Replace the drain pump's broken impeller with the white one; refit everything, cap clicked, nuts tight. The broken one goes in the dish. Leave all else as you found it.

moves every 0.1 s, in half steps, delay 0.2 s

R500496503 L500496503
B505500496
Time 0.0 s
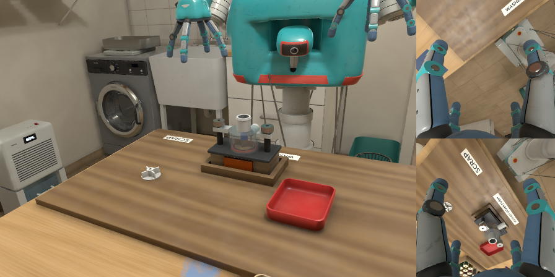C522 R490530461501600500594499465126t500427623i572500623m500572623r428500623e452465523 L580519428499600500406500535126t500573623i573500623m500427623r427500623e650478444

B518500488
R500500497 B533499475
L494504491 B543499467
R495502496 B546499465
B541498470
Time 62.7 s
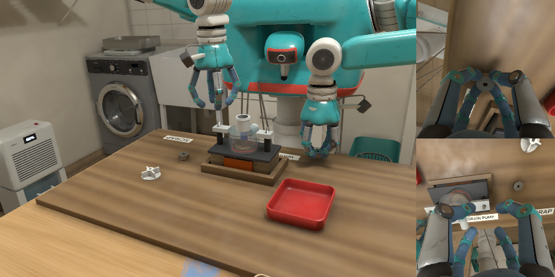C522 R503552429500600500502500600044t500472623i529500623m500529623r472500623e457485484 L556585424500600501559501419019t500515623i516500623m500483623r483500623e626522406

R538494486500604500500
R538496486498602499500 Lt500486493i483500491m500518490r518500490
R536498485498598499500e542484487 Lt500485492i480500489m500521489r520500489
R530498487498584499500 Lt500483491i478500488m500523487r522500487
R522498491500562500500 Lt500485492i481500489m500521489r520500489
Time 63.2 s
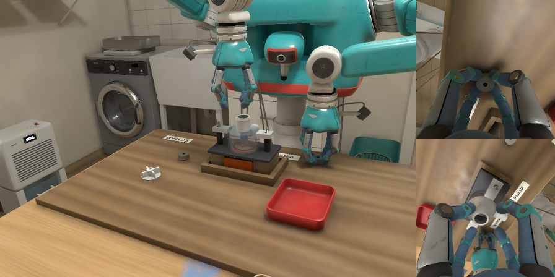C522 R513551424500600500583500556044t500472623i529500623m500529623r472500623e469481480 L556587424500600501559501419019t500515623i516500623m500483623r483500623e626523406

R512498497500534500500 Lt500487493i483500491m500518491r518500491
Lt500485492i481500490m500520489r520500489
Lt500483491i479500488m500523487r523500487
R499498502 Lt500482490i478500487m500524486r524500486
hold
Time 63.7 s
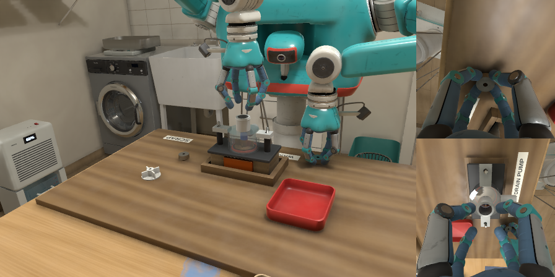C522 R516551423500600500595500530044t500472623i529500623m500529623r472500623e473480479 L556587424500600501559501419018t500515623i516500622m500483623r483500623e626523406

hold
Lt500491495i488500494m500513494r513500494
R500500503 Lt500501500i499500500m500501500r501500500
R500512503 Lt500502500i501500500m500499500r499500500
R499526502 Lt500502500i503500500m500497500r497500500
R500534500 Lt500503500i503500500m500496500r497500500
R500534500 L500496500t500508500i507500500m500493500r493500500
R500528503 L500484500t500507500r495500500
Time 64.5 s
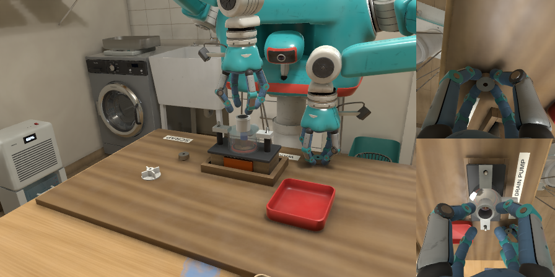C522 R515556423500600500595500530044t500472623i529500623m500529623r472500623e472482478 L556587424500600501559501419024t500518623i518500623m500481623r481500623e626523406

R500520503 L502468501500502500500m500497500
R500508503 L500452503500508500500t500501500
R502502501 L499440502500516500500
L500434500500528500500
R502496501500502500500 L502436501500538500500
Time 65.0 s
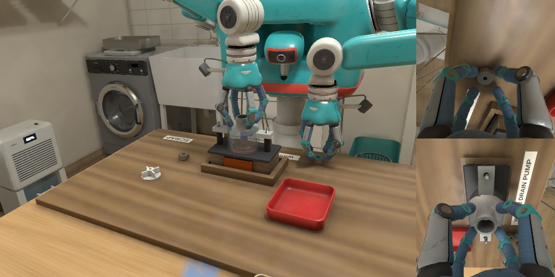C522 R515562423500600500595500530044t500472623i529500623m500529623r472500623e472485477 L556579424500600501555501417036t500525624i524500623m500475623r476500623e626518406

L502450501500536500500
L499466502500526500500
L500482500500512500500e497484500
R499498502 L502492501500504500500
hold
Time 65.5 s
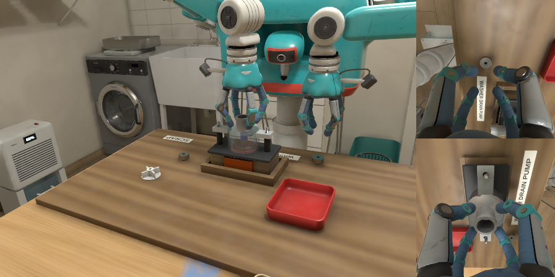C522 R515562423500600500596500529044t500472623i529500623m500529623r472500623e472485477 L556567424500600501530500405036t500525624i525500623m500475623r476500623e626511405

hold
Rt500504500i497500500m500497500r503500500 Lt500497500i497500500m500503500r503500500
R502496501i496500500m500496500r504500500 Lt500495498i494500498m500506498r507500498
Rt500504500 Lt500497500i497500500m500503500r503500500
Rt500504500i496500500m500496500r504500500 Lt500494498i493500497m500508497r508500497
Rt500504500i496500500m500496500r504500500 Lt500500501i500500501m500500501r499500501
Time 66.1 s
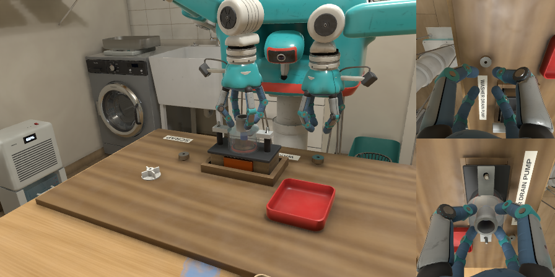C522 R515562423500600500596500529037t500475623i526500623m500526623r475500623e472485477 L556566424500600501530501405028t500521623i521500622m500479622r480500623e626511405

Rt500504500i496500500m500496500 Li501500501m500499501
Rt500504500i496500500m500496500r504500500
Rt500504500i496500500m500496500r504500500
Rt500501500i496500500m500496500 Lr499500500
R502494501i500500501m500499500r499500500
R500482503t500506497i492500496m500491496r508500496
R500464503t500513494i483500492m500483492r517500492
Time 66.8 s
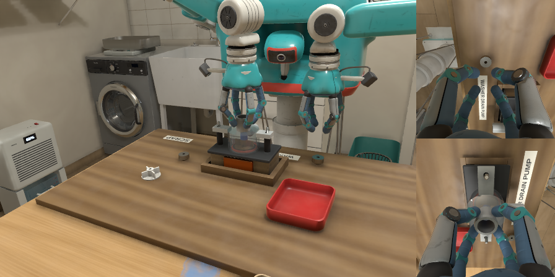C522 R515562423500600500596500529028t500480623i521500623m500521623r479500623e472485477 L556566424500600501530501405028t500521623i521500623m500479623r479500623e626511405

R502442501t500517491i477500487m500477487r522500488
R500430503i479500488m500478488r521500489
R494436511
R486452522t500515493i480500489m500479489
R476470539 L499498502
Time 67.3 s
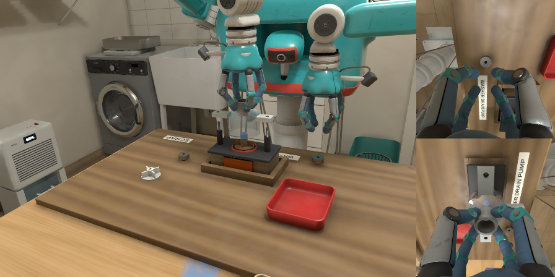C522 R515549423500600500596500529024t500482622i519500622m500520622r481500622e472478480 L556566424500600501530501405028t500521623i521500623m500479623r479500623e626511405

R464484555 L497498500
R454500568 L486492502
R451514576 L472486501
R452534574 L452480501
R453554570 L433476500
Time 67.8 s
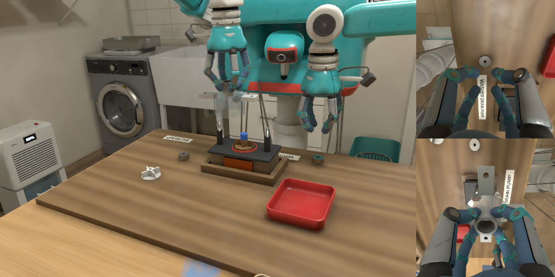C522 R506545436500600500596500529024t500482623i519500622m500520622r481500622e458471491 L554566424500600501530501405028t500521623i521500623m500479623r479500623e623510405

R458566563 L421472499
R463568557 L417470498
R468566553 L414472498
R470560547e475518516 L413478500
R479552534 L417488501
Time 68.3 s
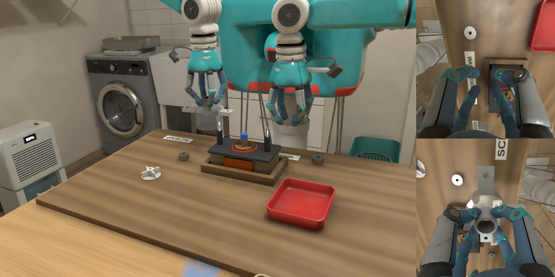C522 R494561453500600500596500529024t500482623i519500622m500520622r481500622e445476499 L534559423501600501530501405028t500521623i521500623m500479623r479500623e602508407

R488542519 L428498499
R496532509 L446502499
R500524503 L464502501
R502512501 L484500501
L497498500
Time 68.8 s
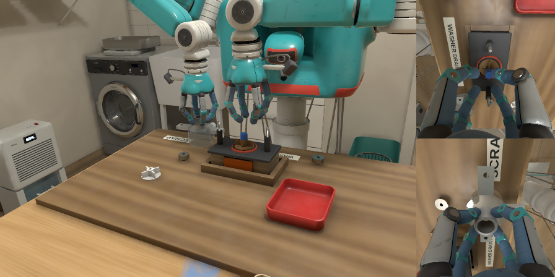C522 R489574460500600500596500529024t500482623i519500622m500520622r481500622e443481499 L515558423501600501530501405028t500521623i521500623m500479623r479500623e586508413

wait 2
Rt500508496i489500495m500489495r510500495
R500498503500498500500t500499500i499500500m500499500r501500500
Rt500498500i501500500m500501500r499500500
R500498500500500500500t500497500i503500500m500503500r498500500
R500498500t500497500i503500500m500504500r497500500
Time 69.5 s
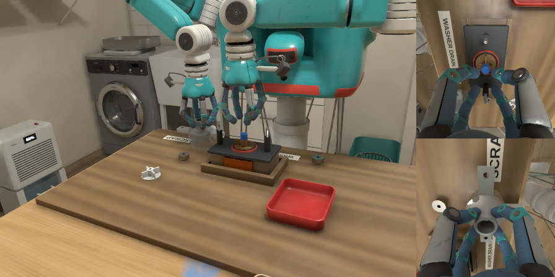C522 R490575460500600500595500530026t500481623i520500623m500521623r480500622e443481499 L514558423500600501530501405028t500521623i521500623m500479623r479500623e586508413

R500494500t500491500i508500500m500508500r491500500
R500480503t500484500i516500500m500516500r483500500
R502464501t500477500i523500500m500523500r476500500
R500450497497500498500t500481500i520500500r480500500
R498448489495500494500m500513500r487500500 L502500501
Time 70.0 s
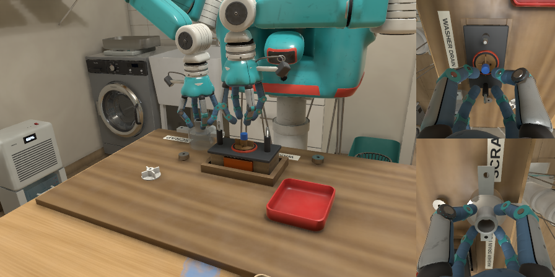C522 R489573460500600500596500530050t500468623i530500623m500531623r469500623e443479500 L514558423500600501530501405028t500521623i521500623m500479623r479500623e586508413

R493460470494500485500i507500500 L500512503497500500500
R490474450488500476500 L500526503
R486484435482500467500 L500534503
R487492428482500464500 L500532503
R498504436484500468500 L502526501499500502500
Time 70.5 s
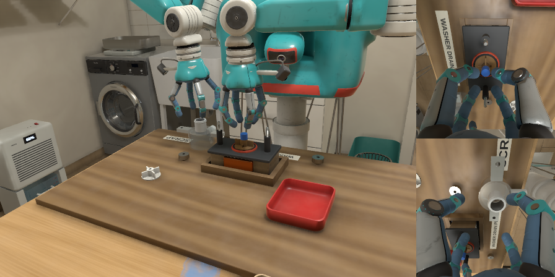C522 R488563451514599492595489530081t500453623i547500623m500547623r453500623e437481506 L514563423500600500530500405028t500521623i521500623m500479623r479500623e586510413

R514518448486500475500 L502520501
R533532459489500482500 L502510501
R543542469491500486500
R545544476494500491500
R539540481496502495500
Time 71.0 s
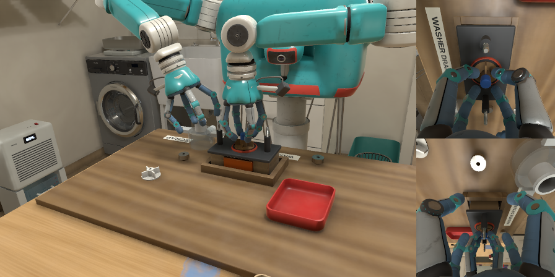C522 R492568435538590481589470533081t500453623i548500623m500547623r453500623e435494502 L514569423500600499530500405028t500521623i521500623m500479623r479500623e586513413

R530532487497502498500
R519524492
R510512497
hold
hold
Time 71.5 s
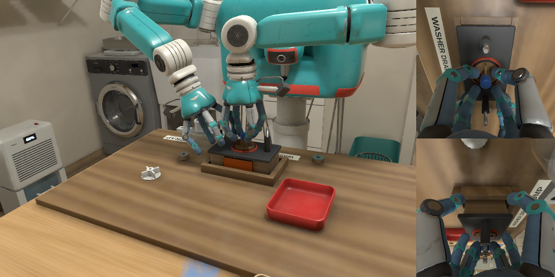C522 R500577431541588478588467533081t500453623i548500623m500547623r453500623e439499496 L514569423500600499530500405028t500521623i521500623m500479623r479500623e586513413

R500504503 Lt500495500i496500500m500505500r505500500
R502510501e505504494 Lt500494500i495500500
R500514500e505504494 Lt500494500m500506500r506500500
R500514500 Lt500494500i495500500m500506500r506500500
R500520503 Lt500494500i495500500m500506500r506500500
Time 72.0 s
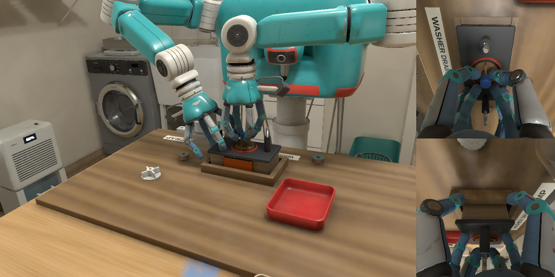C522 R500579431541588478588467533083t500453623i548500623m500549623r453500623e439500495 L514568423500600499530500405019t500516624i517500623m500483623r483500623e586513413

R500524503502498501500m500498501r500500501 L500498500t500499500i495500500m500506500r506500500
R500524503 Lt500500499i495500500m500506500
Rm500496502 Lt500496498i498500499m500503498r503500498
Lt500482491i481500488m500520487r520500487
Rm500495502r502500502 L501498498t500471481i466500472m500534471r535500471
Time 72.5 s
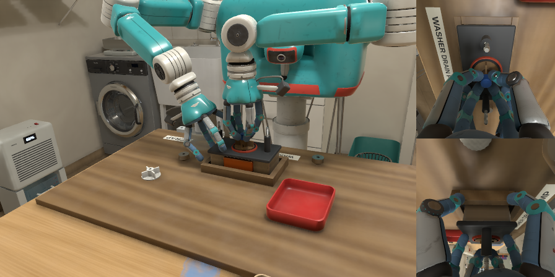C522 R500580430544587476587465534085t500453623i548500623m500551622r451500622e438502496 L514568423500600499530499405013t500515624i513500624m500488625r487500624e586513413

Rm500494502r503500502 L500486500t500465471i460500459m500541457r542500457
Rm500493502 L500472500i461500460m500540458r541500458
Rm500492502r504500501 L500454497i463500463m500538461
L505454496t500468474i468500470m500534469r540500462
Rm500491502r505500501 L520458490t500472480i473501479m500528478r535501471
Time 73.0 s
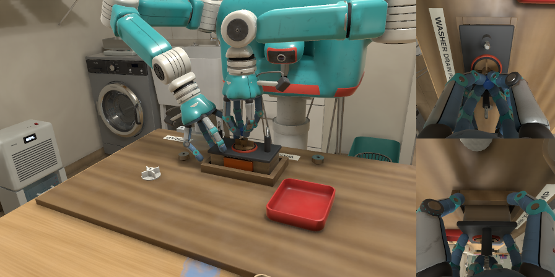C522 R500580430544587476587465534085t500453623i548500623m500551623r450500623e438502496 L514565423500600499530499405007t500513624i508500621m500492621r487500623e586512413

L539464481t500473481i475501481m499527480r534501473
Rm500490502r506500501 L561478471i475501481m499527480r535501472
L580494462i475501481m499527479r535501472
Rm500489501 L583518462i475501481m499528479r535501472
Rr507500500 L578540466i475502481m499528479r535502471
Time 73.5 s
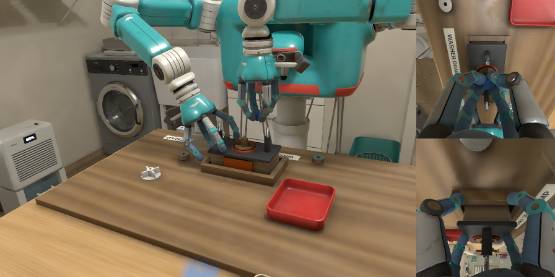C522 R500579430544586476587465534085t500453623i548500623m500551623r450500624e438502496 L527556417499600499530499405008t500513624i509500621m500492622r487500623e599507408

Rm500488501 L571562468i475502481m498527479r535502471
L564574471t499472480i475502481m498527479r535502471
Rm500487501r508500500 L560578473t499472480i475502481m498527479r535502471
L555572476t499472480i475502481m498527479r535502470
Rm500486500r509500500 L540562483t499472480i475503481m498527479r535502470
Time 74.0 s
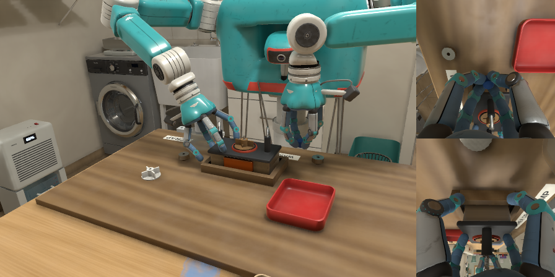C522 R500579430544586477587464534084t500453623i548500623m500551623r450500623e438502496 L546573409499600499530499405008t500513624i509500621m500492622r487500623e618515405

Rm500485500 L526552489t499472480i475503481m497527479r535502470
R502524504r509500500 L512540494t499472480i475503482m497527480r536503471
Rm500485500r509500500 L504528498t499472480i475503482m497527480r536503470
Rr509500500 L498514499t499472480i476503482m497527480r536503470
Rm500485500r509500500 L498504499t499472480i475503482m497527480r536503470
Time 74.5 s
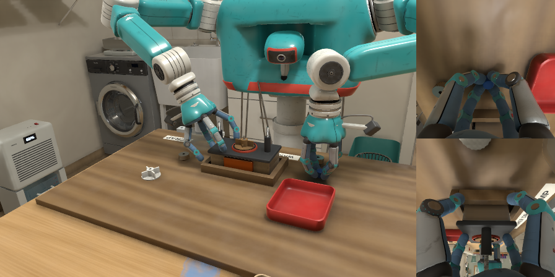C522 R500579430545586477587465534083t500453623i548500623m500550623r451500623e438502496 L552587406499600499530499405008t500513624i509500621m500491622r487500623e624522406

Rm500485500r509500500 Lt499470477i472503477m497531475r539502464
Rm500485500 Lt499468474i469503473m497534471r541502459
Rm500484500 Lt499473481i473502480m498528478r536502470
L498500499t500490495i490501494m499511494r515501492
L498498499t500501500i501500500m500499500r499500500
Lt500502500i502500500m500498500r498500500
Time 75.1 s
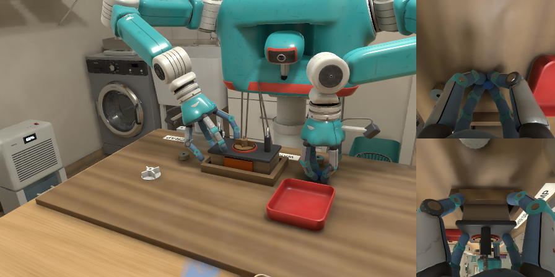C522 R501579430545586476587465534083t500453623i548500623m500549623r452500623e438502496 L552587406499600499530499405008t500513624i509500621m500491622r487500624e624522406

Lt500503500i503500500m500497500r497500500
Rm500483500 Lt500504499i503500499m500497499r496500499
L498496499t500508499i509500500m500491500r492500499
Rr508500501 L498480499i509500501r494500499
L497462500t500503500i507500502m500493501r496500500
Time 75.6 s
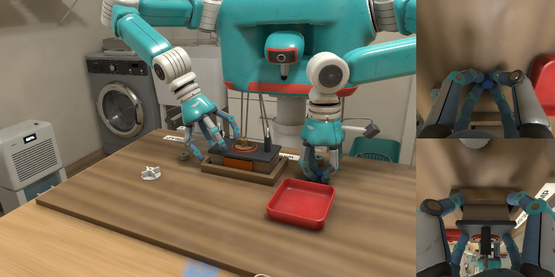C522 R501579430545586476587465534083t500453623i548500623m500549623r452500623e438502496 L552587406500600499530499405016t500517624i513500621m500487622r483500623e624522406

L490444503
Rm500482500 L480432507
L459426515
L444426521
L436426525
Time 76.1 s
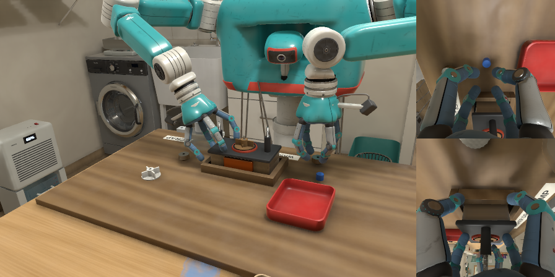C522 R501579430544586476587465534083t500453623i548500623m500549623r452500623e438502496 L547571409499600499530499405028t500522623i521500623m500479623r478500623e620514405

L433432527
Rm500481500 L427450531
L423470533
L422492531
L425512531
